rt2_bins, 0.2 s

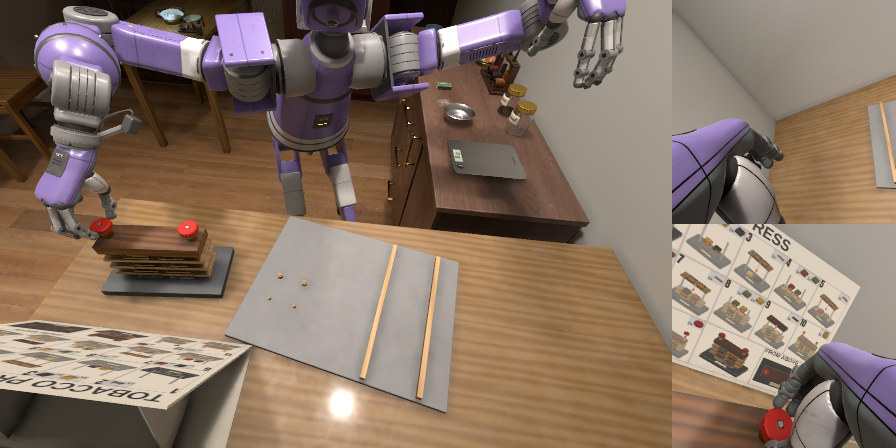R 362 -507 985, 1 0 -100, 76 -65 0, 32, tips 15 23 124, 24 69 126, 6 70 126, -10 44 56. L 419 300 1215, 0 0 -100, -100 0 0, 96, tips 15 12 123, 21 -106 124, 4 -106 125, -13 -107 122. Base. Camera 837 -227 1438, -61 22 -76, 29 96 4

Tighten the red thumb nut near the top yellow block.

0 127 128 143 128 128 128 108 128 121 128 128 138 128 128 137 128 128 127 132 128 128 128 128 128 128 0 128 128 128 128 128 128 128 128 128 128 128 128 128 128 128
